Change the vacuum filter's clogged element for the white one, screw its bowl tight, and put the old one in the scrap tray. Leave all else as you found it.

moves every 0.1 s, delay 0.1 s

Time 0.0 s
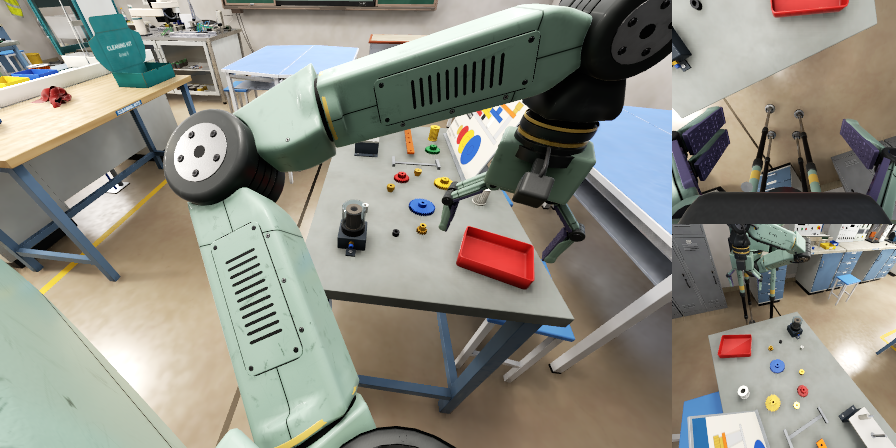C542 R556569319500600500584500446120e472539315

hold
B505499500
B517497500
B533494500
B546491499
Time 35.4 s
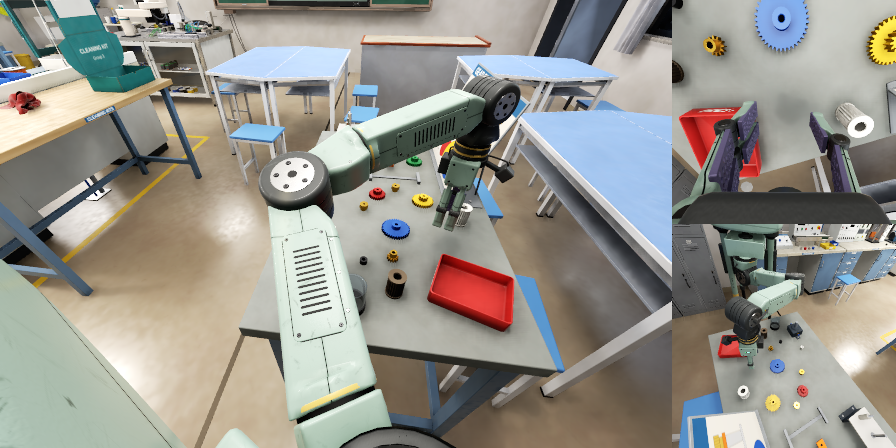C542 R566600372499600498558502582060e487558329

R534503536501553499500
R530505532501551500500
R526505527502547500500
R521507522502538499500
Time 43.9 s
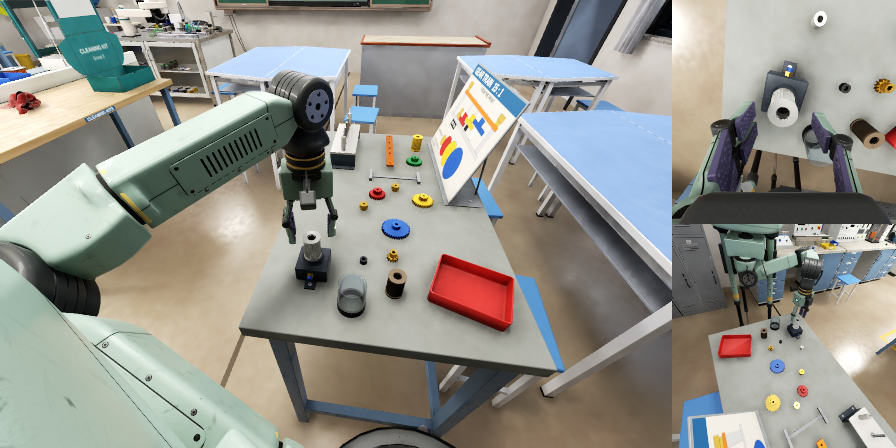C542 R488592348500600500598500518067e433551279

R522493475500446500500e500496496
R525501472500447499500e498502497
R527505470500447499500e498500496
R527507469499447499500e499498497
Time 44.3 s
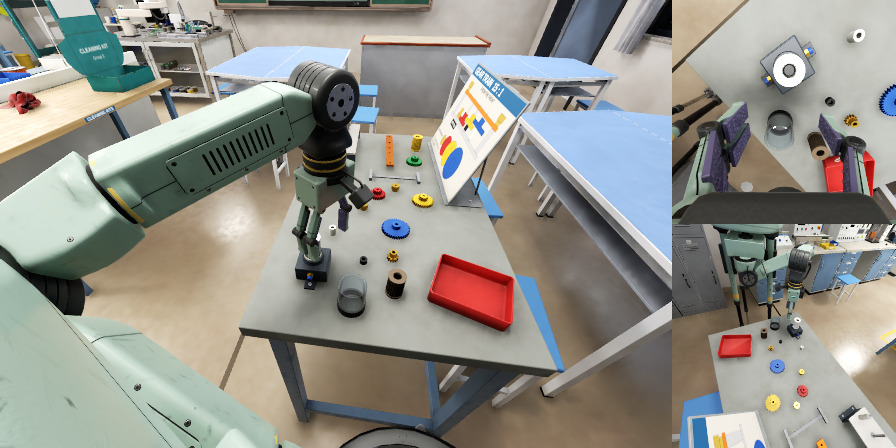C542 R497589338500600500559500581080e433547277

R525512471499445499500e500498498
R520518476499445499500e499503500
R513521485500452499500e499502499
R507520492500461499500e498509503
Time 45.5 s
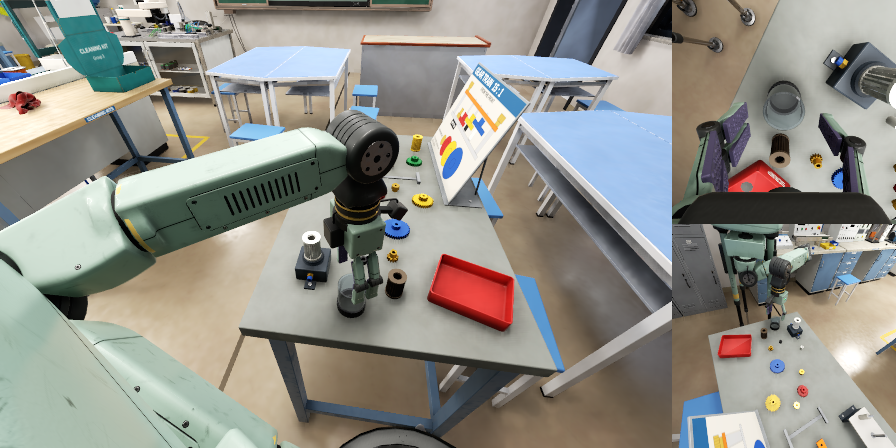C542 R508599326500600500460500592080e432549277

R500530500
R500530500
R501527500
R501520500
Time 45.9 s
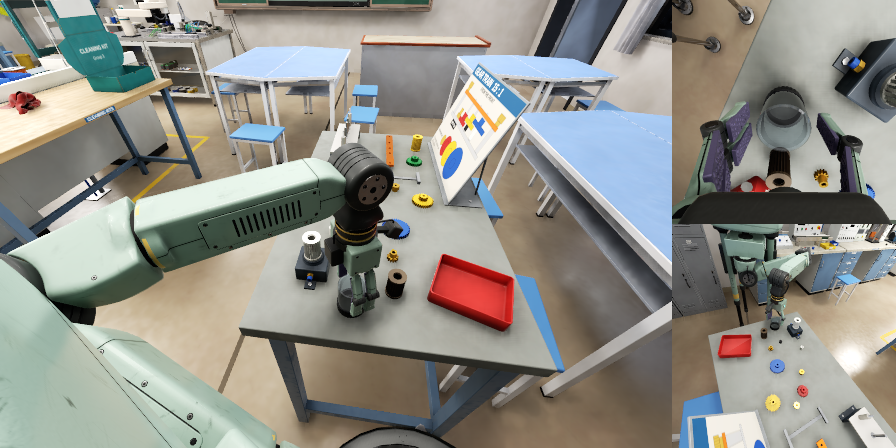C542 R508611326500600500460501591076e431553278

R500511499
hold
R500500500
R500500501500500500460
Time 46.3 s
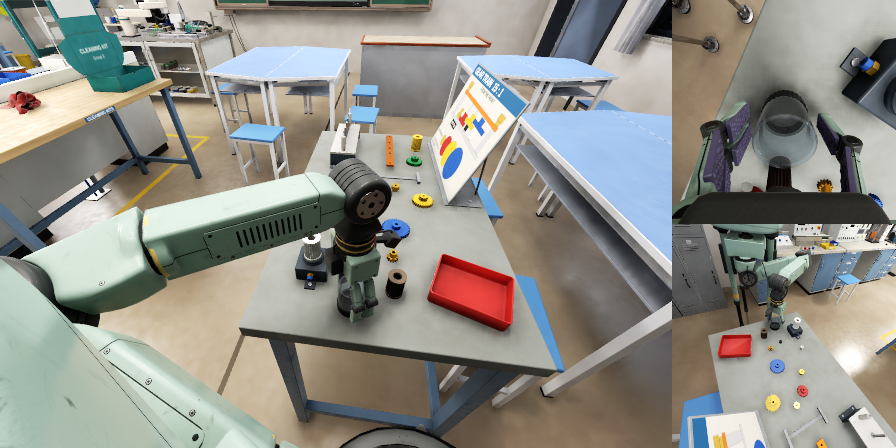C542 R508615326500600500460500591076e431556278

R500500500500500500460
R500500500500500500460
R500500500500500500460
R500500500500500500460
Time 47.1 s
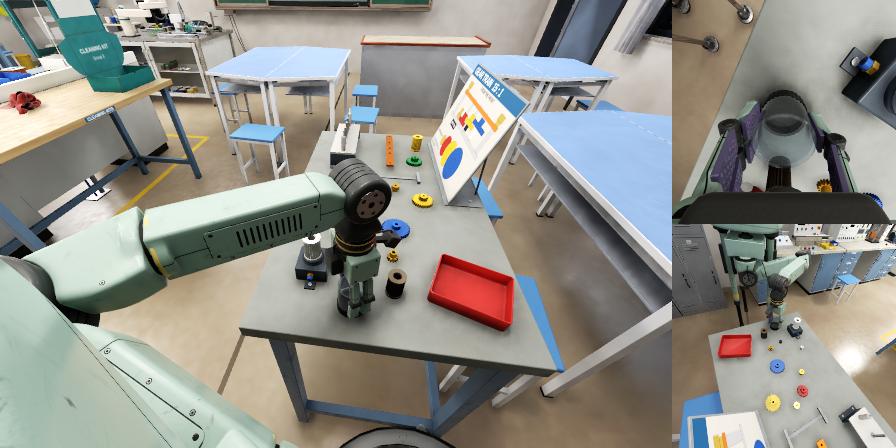C542 R508615326500600500460500591054e431556278

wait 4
R500494500
R500487500500499500500
R500479500500493500500
R500475500500484500500
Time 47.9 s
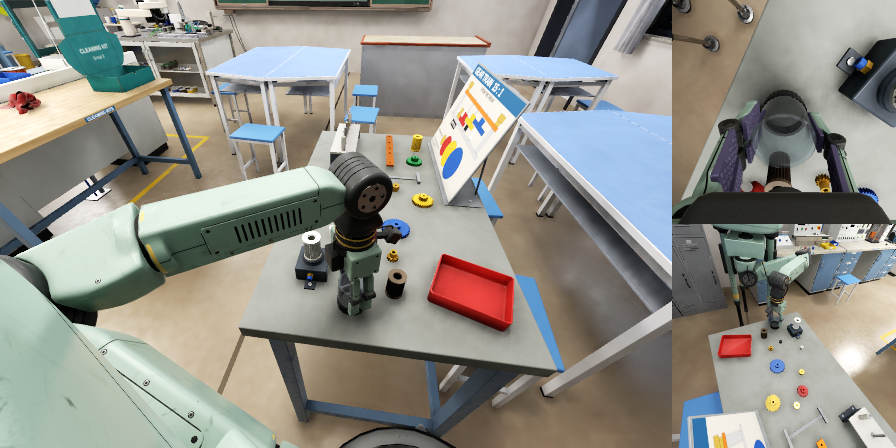C542 R508612326500600500459500591054e431555278

R500470500500469500500e504484495
R500467500500455500500e505482494
R500465501500447500500e505486497
R499465501500445500500e504493502
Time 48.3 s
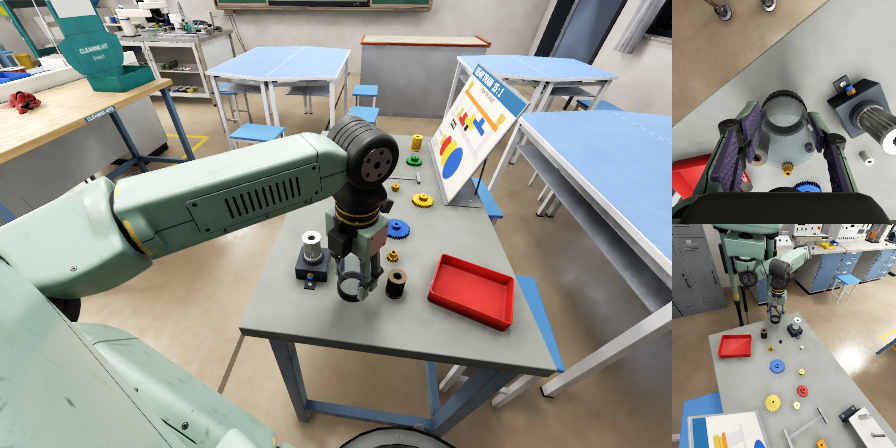C542 R508599326500600500420500560054e433548276

R498467503499445500500e503499507
R495469506499444500500e503500507
R491473510500441500500e503496503
R488480514500441500500e502497502
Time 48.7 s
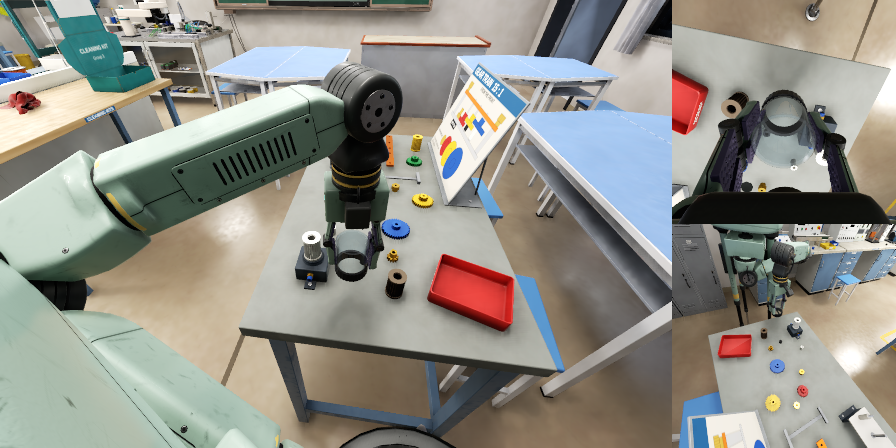C542 R506585327500600500401500484054e434546277

R483487520500443500500e502497501
R480493524500442500500e501502503
R478497526500442500500e501501502
R478500525500443500500e501500502
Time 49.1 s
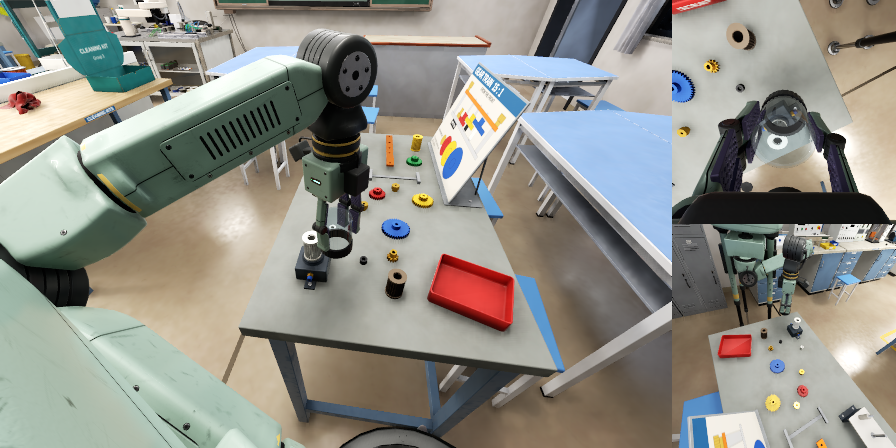C542 R499580336500600500445500416054e435545278

R479501523500444500500e501499502
R481502521500446501500e501500503
R484504519500448501500e501500503
R487505516500454500500e501502503
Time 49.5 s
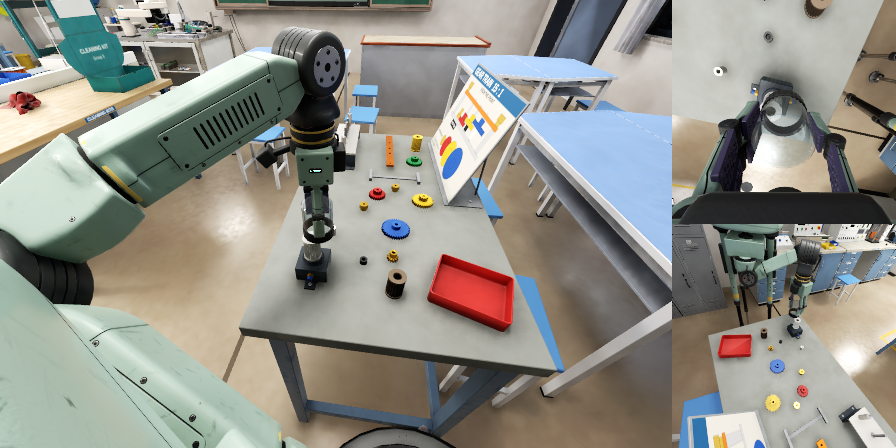C542 R491581345500600499521499402054e435545279

R491507511501472500500e499503501
R495508506501489500500e498505501
R498505503
hold
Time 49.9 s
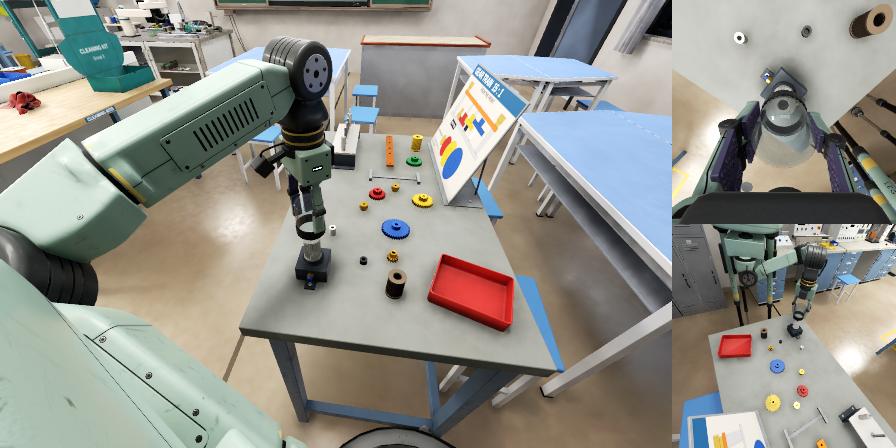C542 R487584349500600500553500415054e435547280

R500500500
hold
R500502500
R500510500
R500519500
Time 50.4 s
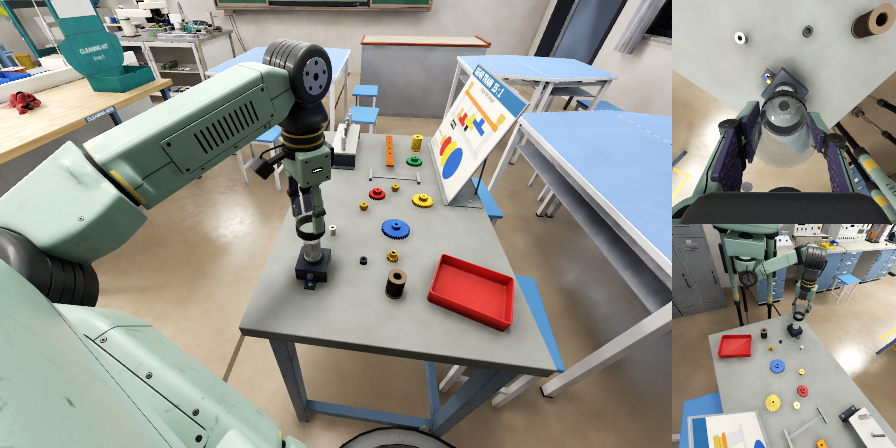C542 R487585349500600500553500415054e434547280

R500525500
R500527500
R500528499
R500527500
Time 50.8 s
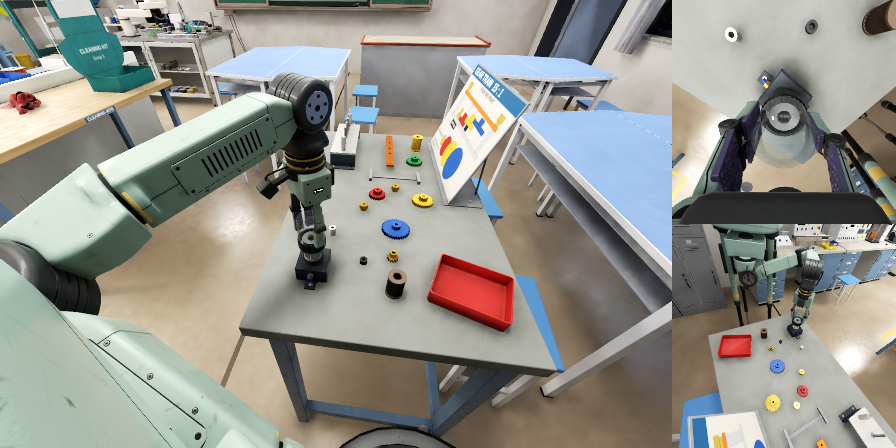C542 R487595349500600500553500415054e433551280

R500523500
R500516500
R500509499
R500503500
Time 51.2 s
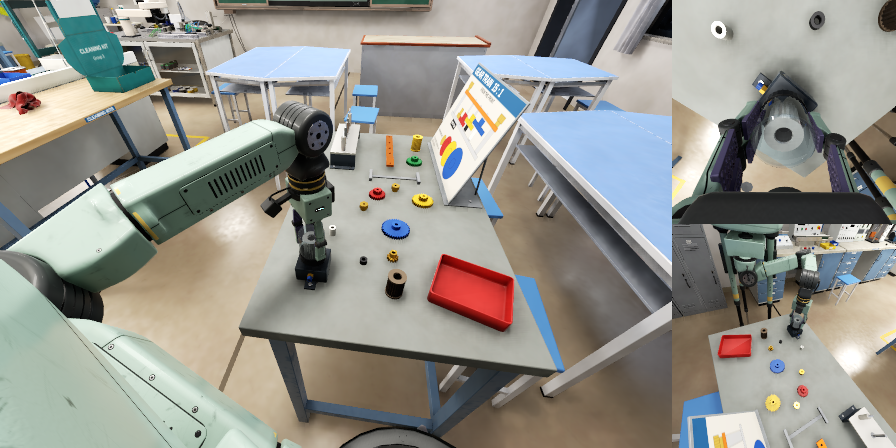C542 R487603349500600500553500415054e431555279

hold
hold
R500501500500523500500
R500501500500546500500e499508503
R500501500500558501500e499506502
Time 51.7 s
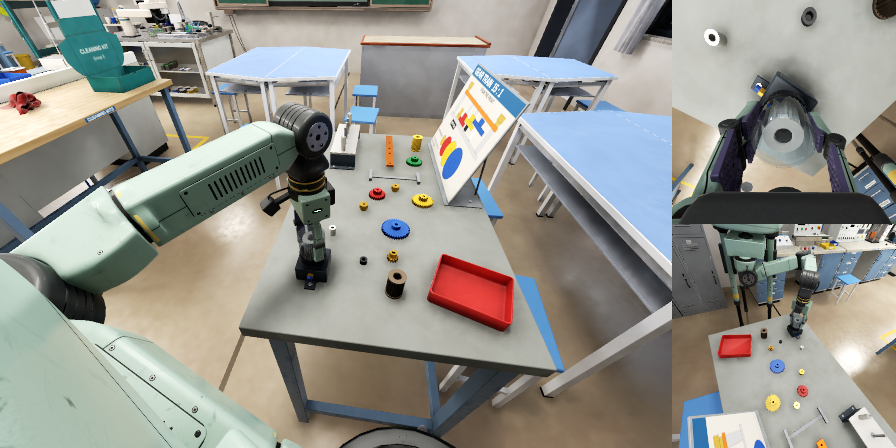C542 R487604349500600500534500406054e431556280

R500501500500558501500
R500501501500559500500e499503500
R500501501500558500500e500499499
R500501501500558500500
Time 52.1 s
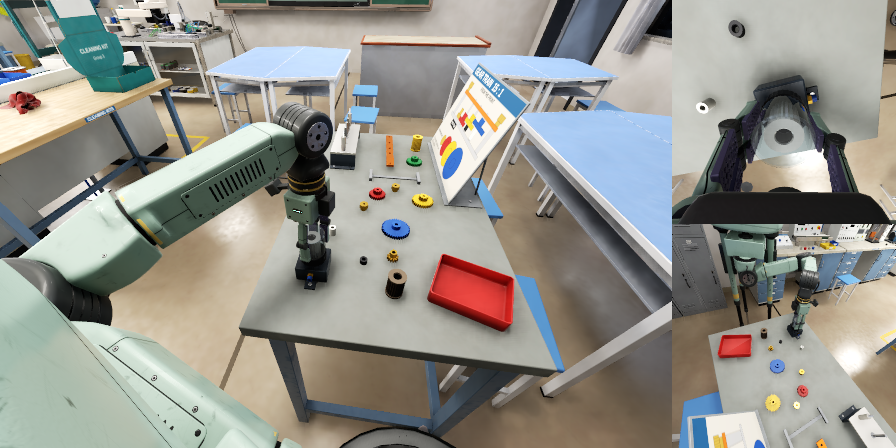C542 R488604349500600500455500411054e431559281

R500501501500558500500e500500500
R500501501501558500500
R500501501501559500500e499503500
R500501501500559500500e500499500
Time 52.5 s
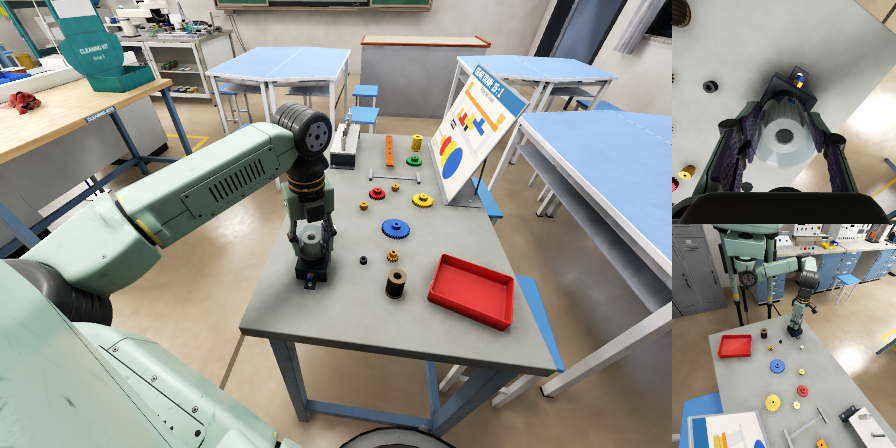C542 R487604349500600500404500473054e430559281

R500501501500557500500
R500501501501558500500e500497498
R500501501501558500500e500499499
R501501501501559500500e500502501
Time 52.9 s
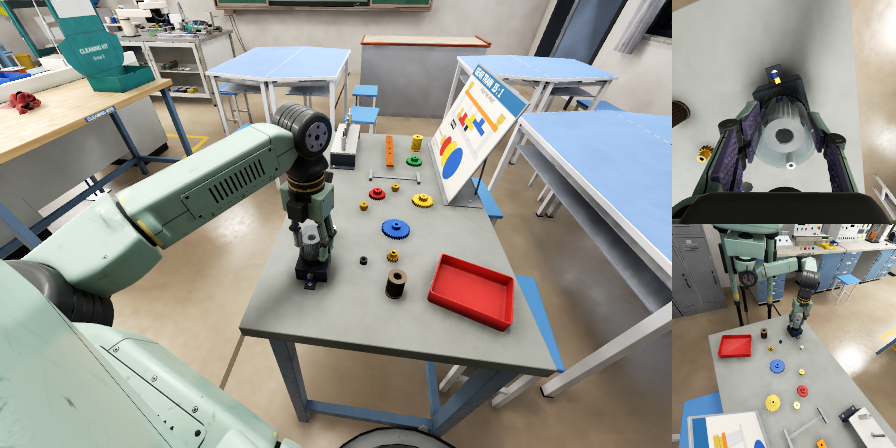C542 R487604349500600500409500542054e430560281

R501501501500557500500e500499500
R501501501500557500500
R501501501501559500500e501496499
R501501500501559500500e500499499
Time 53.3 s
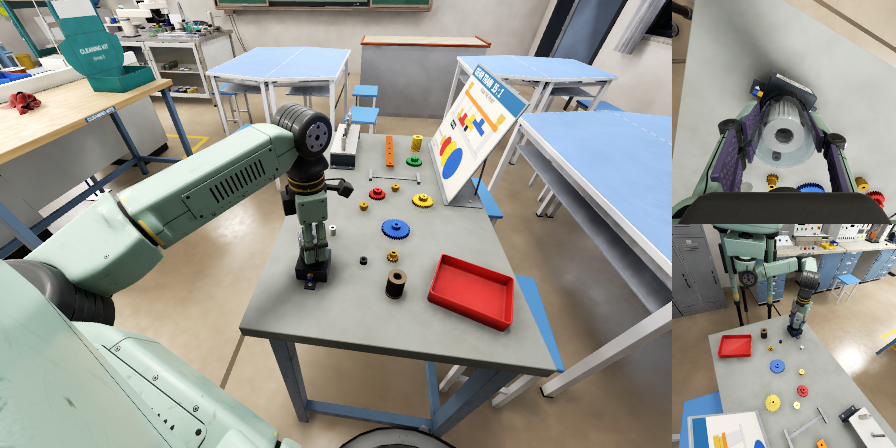C542 R487604349500600499469501595054e431560281

R501501500500559500500e500502501
R501501500500558500500e500500500
R501501500500558500500
R501501500500558500500e500496498
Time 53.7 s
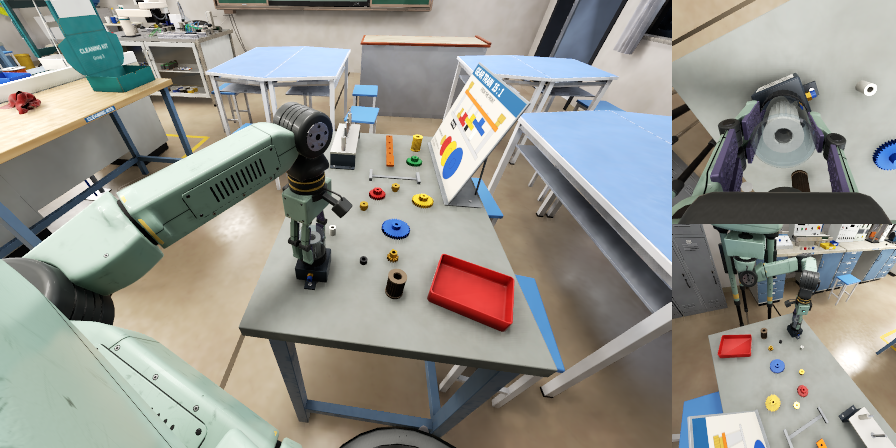C542 R487604349500600499558501582054e431559281

R500501500500558500500e500499499
R500501500500558500500e499503500
R500501500500557500500e500500500
R500501500500558500500
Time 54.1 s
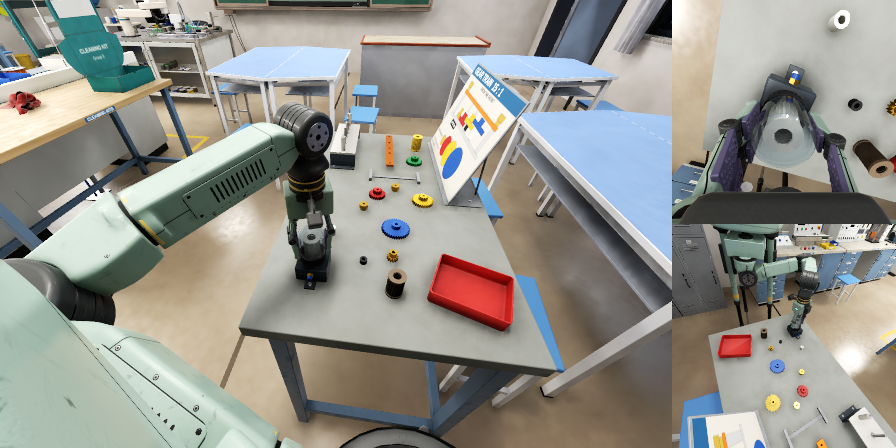C542 R487604349500600500599500512054e431560281

R500501500500554500500e499508502
R500501500500535500500
R500501500500514500500
hold
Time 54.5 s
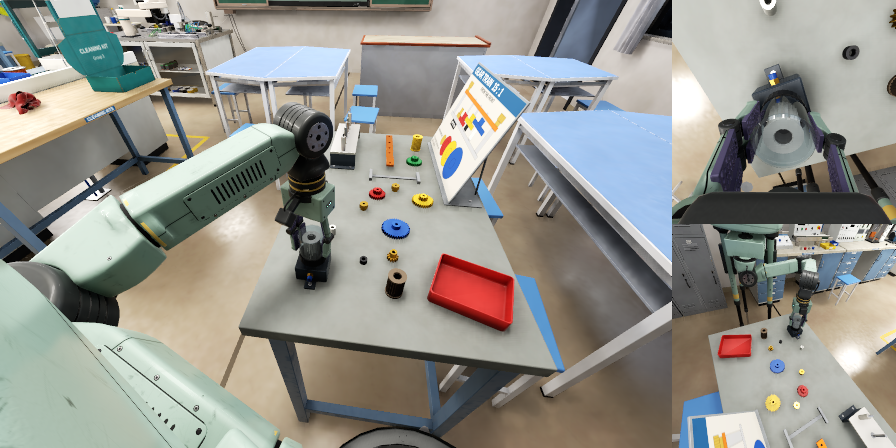C542 R487604349500600500588500453054e430561282

hold
R500500500500500500500
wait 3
R500500500500498500512
R500501500500493500500
R500501500500474500500
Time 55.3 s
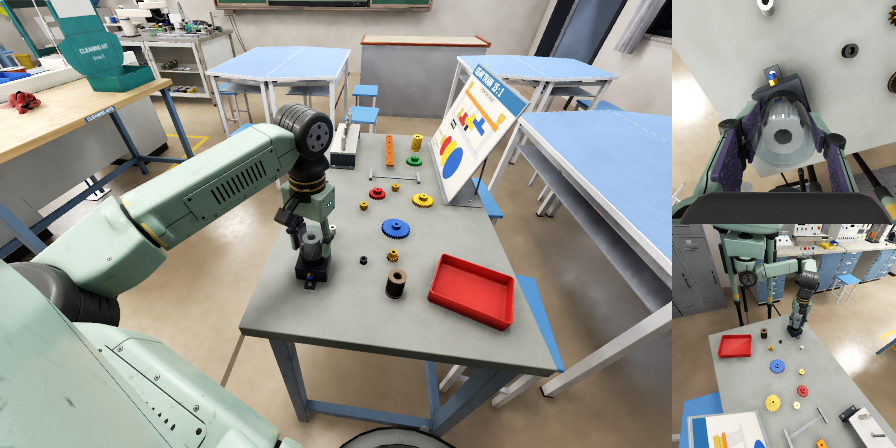C542 R487604349500600500588500452054e430561282

R500500500500455500500
R500500500500444500500
R500500500500442500500e502481492
R500500500500443499500
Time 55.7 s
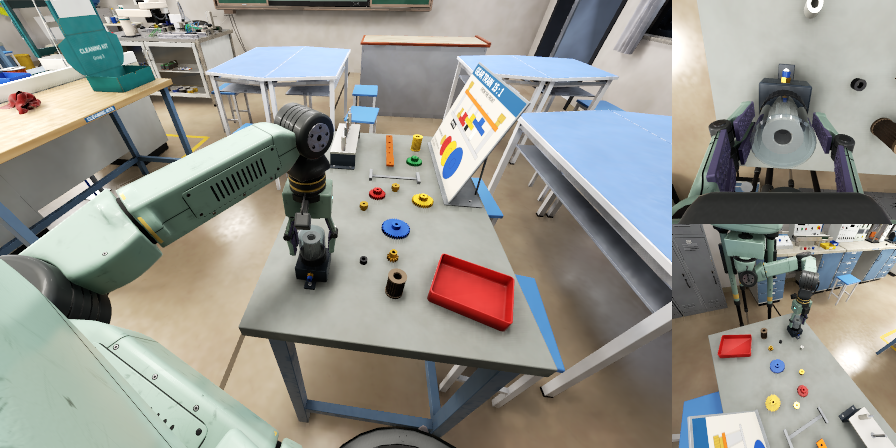C542 R487604349499600500600501505067e431557280

R499500500500442500500
R500500500500442500500e503487495
R500500500500443500500e501494497
R500500500501443499500e499501499
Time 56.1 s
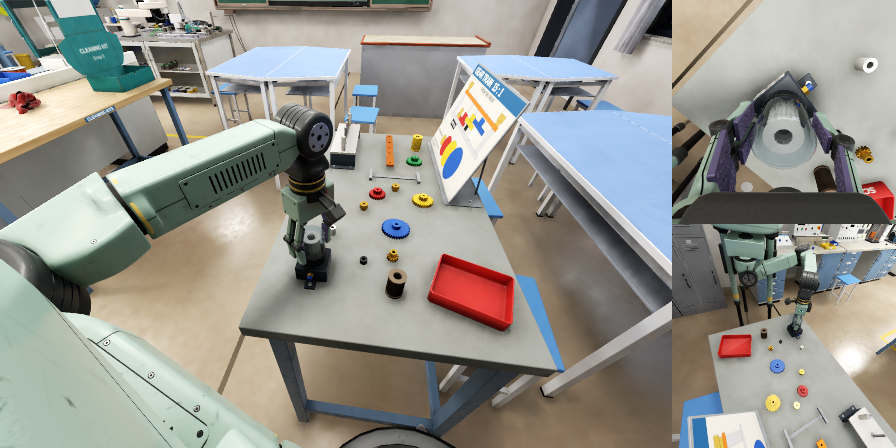C542 R487604349500600499564501577067e433550278

R500500500500443500500e499501499
R500500500500442500500e499503501
R500500500500442500500e500502501
R500499500500443500500e500497498
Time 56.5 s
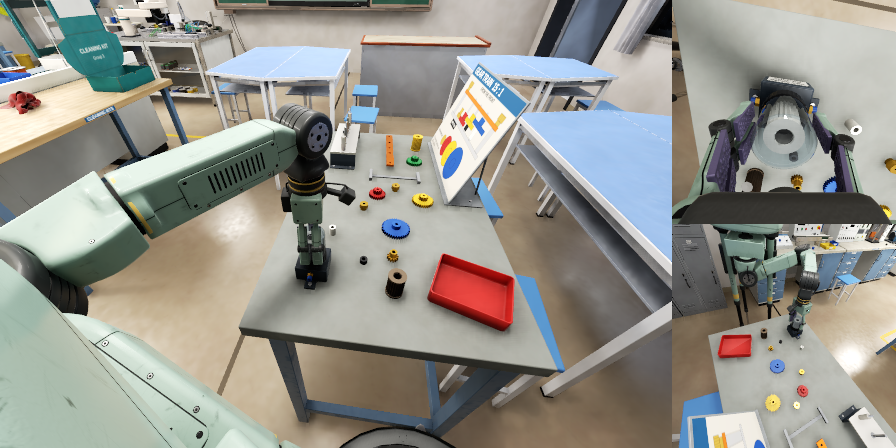C542 R487604349500600500487500599067e432550278

R500500500500443500500e500499499
R500500500500442500500e500499499
R500500500500443500500e499504501
R500500500500443500500
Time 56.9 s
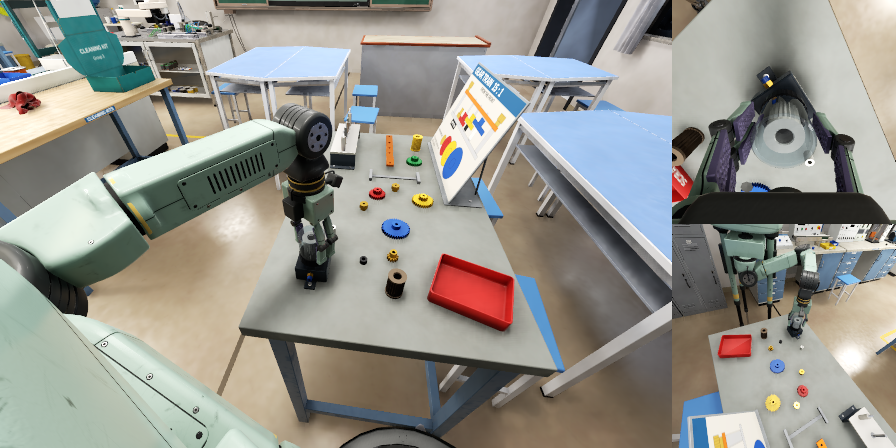C542 R487604349500600500419500558067e433550277

R501500500500442500500e499501500
R500500500500443500500e500499499
R500500500500442500500e498505501
R500500500500442500500e500499500
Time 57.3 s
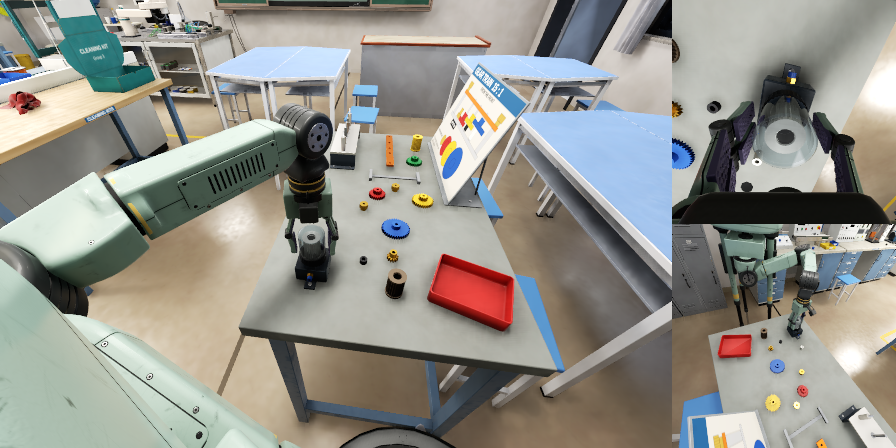C542 R488604349500600500402500480067e433549277

R500500500500443500500e499503501
R500500500500442500500e500499499
R500500500500446500460e501497499
R500500500500464500460
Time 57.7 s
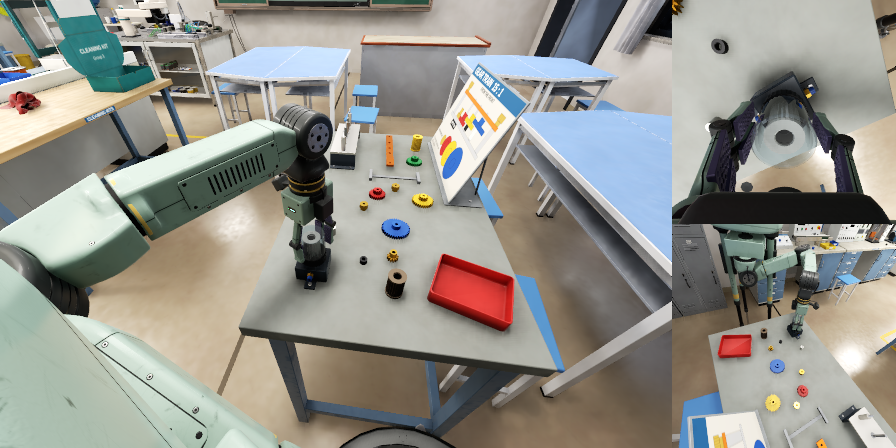C542 R487604349500600500448500415067e432550277

R500500500500488500460e499502500
R500500500500519500460
R500500500500544500460
R500500501500556500490
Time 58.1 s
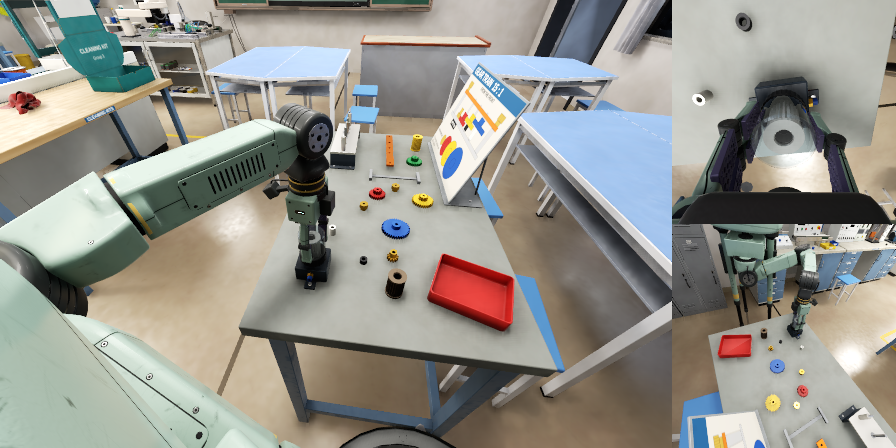C542 R487604349500600500467500406055e432551278

R500500501500559500490
R500500501500559500490
R500500501500558500500e498510503
R501500501500558500500e500503502
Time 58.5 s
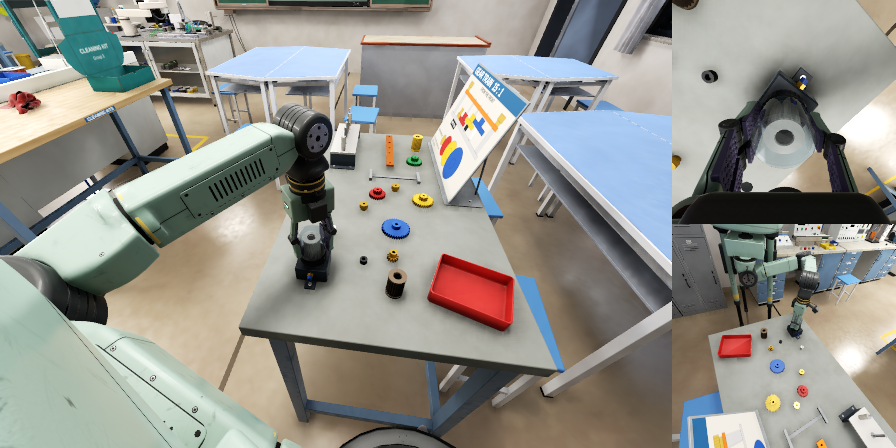C542 R487604349500600500409500459054e431558280

R501500500500558500500e500502501
R500500500500559500500e500498499
R500500500500559500500
R500500500500559500500e500500500
